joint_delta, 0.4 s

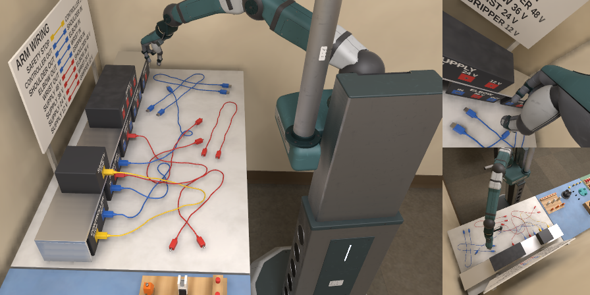R joints -47 65 52 26 -7, 573 575 1040, 6 -4 -100, 60 80 0, 17, tips 15 24 124, 15 69 125, 6 44 74. Torso joints 786. Base. Camera -818 464 1814, 75 -8 -66, -10 -99 1

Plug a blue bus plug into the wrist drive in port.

R500497504499500501t500500500i500500500m500500501 T456 B500500500
